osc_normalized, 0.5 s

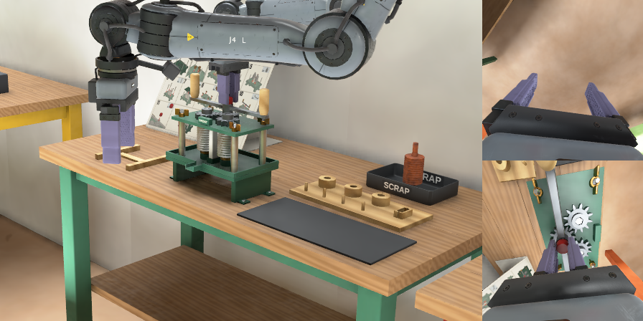R 420 -546 230, 0 0 -100, 61 79 0, 23. L 536 139 292, 0 0 -100, 0 100 0, 94. Camera 230 1414 673, 8 -95 -29, -100 -9 2

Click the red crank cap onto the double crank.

[0.002, 0.000, 0.003, -0.006, -0.002, 0.000, 0.15, 0.000, 0.000, 0.000, 0.000, 0.000, 0.000, -1.00]
